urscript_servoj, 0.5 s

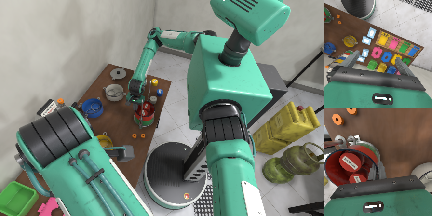R joints 61 46 -102 117 -125 71 -1, 405 -182 851, 0 1 -100, 99 -17 0, 5. L joints 152 73 -129 119 113 -101 42, 427 404 1313, 1 1 -100, 0 100 1, 110. Torso joints 775. Base. Camera 303 505 1747, -7 -62 -78, -99 -6 13
servoj([1.0563, 0.8005, -1.7826, 2.0432, -2.1816, 1.2413, -0.0155]) # right
rq_move(243) # right
servoj([2.6575, 1.2816, -2.2557, 2.0770, 1.9726, -1.7683, 0.7333]) # left
rq_move(0) # left
set_torso([0.775])
set_base([0.000, 0.000, 0.0000])

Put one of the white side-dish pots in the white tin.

servoj([1.1599, 0.8670, -1.7190, 2.1774, -2.0624, 1.3485, -0.0410]) # right
rq_move(106) # right
servoj([2.6585, 1.2822, -2.2553, 2.0779, 1.9729, -1.7692, 0.7340]) # left
set_base([0.000, 0.000, 0.0003])
